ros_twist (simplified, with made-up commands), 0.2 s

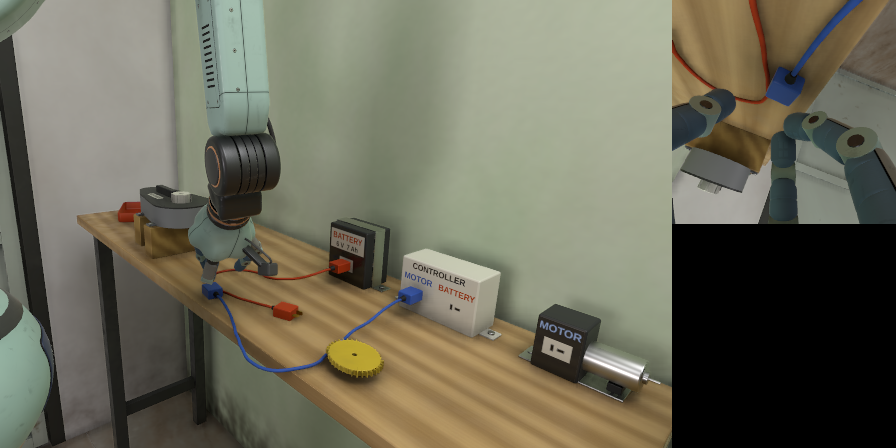R 332 12 60, 22 60 -77, -94 34 0, 25, tips 0 -45 147, 7 4 147, -8 4 147. Base. Camera -72 -582 335, 74 62 -26, 65 -76 5

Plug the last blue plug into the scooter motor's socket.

twist: {linear: {x: -0.028, y: 0.012, z: -0.050}, angular: {x: -0.01, y: 0.00, z: 0.35}}
gripper: {position: 0.025}
thumb: {thumb_x: 0.000, thumb_y: 0.000, thumb_z: 0.000}
index: {index_x: 0.000, index_y: 0.000, index_z: 0.000}
middle: {middle_x: 0.000, middle_y: 0.000, middle_z: 0.000}
cmd_vel: {linear: {x: 0.000, y: 0.000}, angular: {z: 0.00}}
